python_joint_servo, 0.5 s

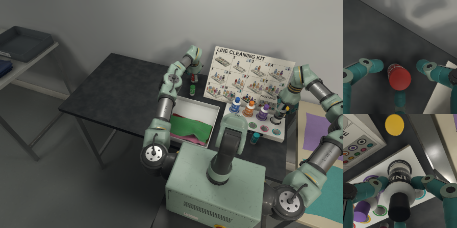R joints 105 34 -98 74 -117 115 -27, 592 -243 113, 1 -1 -100, -88 -48 0, 37, tips 0 -27 146, 23 13 146, -22 13 146. L joints 97 16 -110 30 -99 75 -38, 777 269 55, 40 3 -91, 79 -52 33, 55, tips 0 36 147, 31 -18 146, -31 -17 146. Torso joints 242. Base. Camera -291 33 946, 61 22 -76, 35 -94 0
right.servo_j([1.833, 0.587, -1.706, 1.288, -2.049, 2.006, -0.475])
right.gripper.move(0.037)
right.move_thumb(0.000, -0.027, 0.146)
right.move_index(0.023, 0.013, 0.146)
right.move_middle(-0.022, 0.013, 0.146)
left.servo_j([1.692, 0.286, -1.925, 0.521, -1.723, 1.309, -0.666])
left.gripper.move(0.055)
left.move_thumb(0.000, 0.036, 0.147)
left.move_index(0.031, -0.018, 0.146)
left.move_middle(-0.031, -0.017, 0.146)
torso.move(0.242)
base.move(0.000, 0.000, 0.000)

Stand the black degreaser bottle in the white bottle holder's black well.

right.servo_j([1.822, 0.589, -1.702, 1.297, -2.052, 1.997, -0.463])
right.gripper.move(0.022)
right.move_thumb(0.000, -0.009, 0.138)
right.move_index(0.002, 0.000, 0.135)
right.move_middle(-0.001, 0.000, 0.134)
left.servo_j([1.693, 0.286, -1.925, 0.522, -1.723, 1.309, -0.665])
left.gripper.move(0.056)
